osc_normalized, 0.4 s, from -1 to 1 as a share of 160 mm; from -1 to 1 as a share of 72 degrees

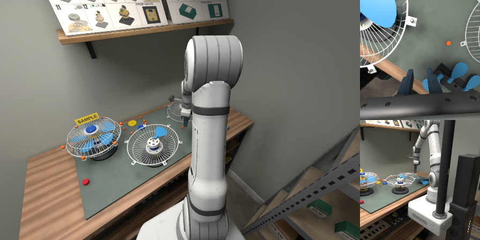R 486 -187 170, 2 3 -100, 76 -64 -1, 26. Base. Camera -3 111 707, 66 -35 -67, -47 -88 0

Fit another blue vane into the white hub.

[-0.010, -0.483, -0.251, 0.006, -0.011, -0.447, 0.53, 0.000, 0.000, 0.000]
